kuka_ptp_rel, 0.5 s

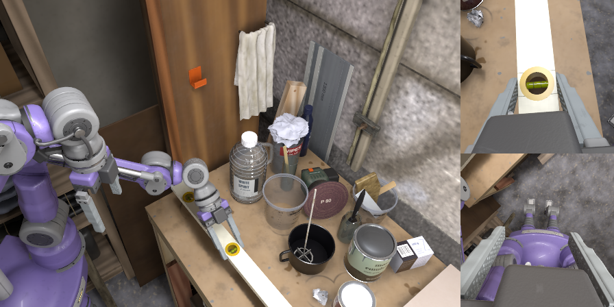R joints -42 10 36 -4 85 42, 283 53 444, 0 0 -100, 0 -100 0, 80. L joints 14 4 110 37 64 -69, 509 179 122, 47 -42 -78, -69 -72 -3, 46. Torso joints 306. Camera 599 -343 1075, -12 67 -73, 99 17 -1

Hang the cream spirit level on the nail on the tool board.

R: PTP_REL {A1 0.04, A2 0.15, A3 -0.03, A4 0.01, A5 0.03, A6 -0.05}
L: PTP_REL {A1 -1.55, A2 -13.58, A3 -17.83, A4 0.11, A5 -11.71, A6 -1.02}
L: GRIP(35.8)
